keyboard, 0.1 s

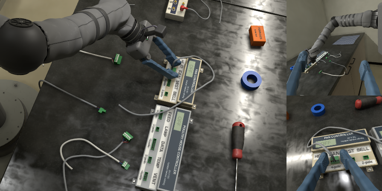R 144 953 617, 70 69 -17, -24 0 -97, 28. L -322 670 998, 28 7 -96, -89 38 -24, 124. Camera 1858, 5 87 48, 100 -6 0

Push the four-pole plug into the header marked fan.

R> a3 r5 w1 z6
